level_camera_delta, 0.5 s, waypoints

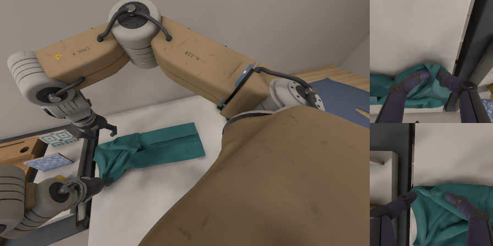R -329 413 283, -21 95 22, 93 12 35, 47, tips 0 -32 146, 0 32 147. L -287 471 121, -14 91 38, -94 0 -34, 1, tips 0 9 146, 0 -8 146. Base. Head -54 49. Camera 497, 0 76 65, 100 0 0

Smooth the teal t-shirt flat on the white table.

R482518488511502490501t500500500i500500500 L500500500499500501499t500489494i500516492 B500500500 E502500
